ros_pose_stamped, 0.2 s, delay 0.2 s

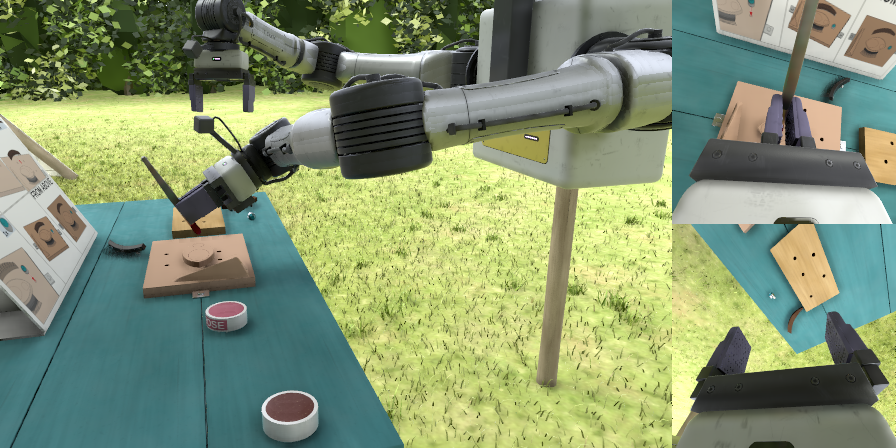R 555 -297 238, 6 13 -99, 92 -38 1, 94. L 629 -25 103, 86 9 -50, 11 -99 0, 8. Base. Camera 601 846 330, -22 -93 -29, -97 24 -1
right_pose: {position: {x: 0.5545, y: -0.2966, z: 0.2379}, orientation: {x: -0.829, y: -0.555, z: -0.059, w: 0.036}}
right_gripper: {position: 0.0940}
left_pose: {position: {x: 0.6292, y: -0.0251, z: 0.1032}, orientation: {x: -0.866, y: -0.045, z: -0.498, w: 0.028}}
left_gripper: {position: 0.0085}
base: {forward: 0.0000, left: 0.0000, turn_left: 0.000}

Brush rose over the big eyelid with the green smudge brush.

right_pose: {position: {x: 0.5545, y: -0.2967, z: 0.2379}, orientation: {x: -0.829, y: -0.554, z: -0.059, w: 0.036}}
left_pose: {position: {x: 0.6479, y: -0.0406, z: 0.0783}, orientation: {x: -0.866, y: -0.046, z: -0.498, w: 0.028}}
left_gripper: {position: 0.0000}
